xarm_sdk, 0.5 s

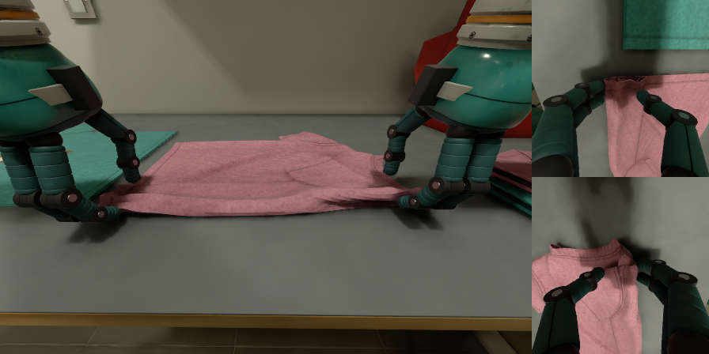R 389 -185 32, 18 0 -98, -98 2 -18, 45, tips 0 -31 145, 12 31 147, -12 30 147. L 371 188 31, 17 0 -99, 99 -1 17, 45, tips 0 32 145, 12 -31 147, -12 -31 147. Base. Head 0 31. Camera 189 0 161, 85 0 -52, 0 -100 0
right.set_servo_cartesian([389.1, -185.4, 32.4, -169.7, 0.0, -91.1])
right.set_gripper_position(301)
right.move_thumb(0.0, -31.2, 145.4)
right.move_index(11.5, 30.8, 146.9)
right.move_middle(-11.5, 30.4, 147.0)
left.set_servo_cartesian([370.5, 188.3, 31.3, 170.3, 0.1, 89.5])
left.set_gripper_position(306)
left.move_thumb(0.0, 31.7, 145.4)
left.move_index(11.5, -30.7, 146.7)
left.move_middle(-11.5, -31.0, 146.6)
base.move(0.0, 0.0, 0.0)
head.move(0.0, 31.5)

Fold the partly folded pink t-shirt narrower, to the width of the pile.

right.set_servo_cartesian([387.6, -184.4, 85.0, -171.9, 0.0, -90.6])
right.set_gripper_position(302)
right.move_thumb(0.0, -31.2, 145.3)
right.move_index(11.5, 30.5, 146.3)
right.move_middle(-11.5, 30.2, 147.1)
left.set_servo_cartesian([371.2, 188.9, 81.8, 172.9, -0.1, 89.5])
left.move_index(11.5, -30.6, 146.7)
left.move_middle(-11.5, -30.8, 146.6)
base.move(-0.1, 0.2, 0.0)
head.move(-0.1, 31.4)
